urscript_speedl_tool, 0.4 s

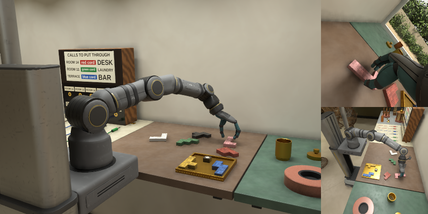R 287 404 1233, 0 100 0, 91 0 -42, 38, tips 13 14 104, 20 64 105, 5 64 105. Base. Camera 1302, -1 21 98, 100 3 0

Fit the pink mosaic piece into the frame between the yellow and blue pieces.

speedl(in_tool([0.000, -0.001, 0.035, 0.00, 0.00, 0.00]), a=5)
rq_move(152)
set_thumb([0.000, 0.007, 0.000])
set_index([0.000, -0.004, 0.000])
set_middle([0.000, -0.004, 0.000])
set_base([0.000, 0.000, 0.000])
